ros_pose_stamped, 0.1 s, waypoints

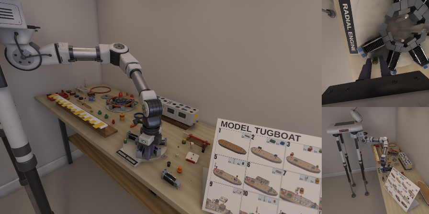R 454 -480 30, -1 0 -100, 98 20 -1, 23. Base. Camera 40 -805 501, 75 52 -41, 60 -80 8
pose: {position: {x: 0.4543, y: -0.4800, z: 0.0298}, orientation: {x: -0.634, y: -0.774, z: 0.003, w: 0.003}}
gripper: {position: 0.0228}
base: {forward: 0.0000, left: 0.0000, turn_left: 0.000}

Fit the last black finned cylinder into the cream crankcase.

pose: {position: {x: 0.4543, y: -0.4801, z: 0.0523}, orientation: {x: -0.634, y: -0.774, z: 0.004, w: 0.004}}
base: {forward: 0.0002, left: 0.0004, turn_left: 0.000}
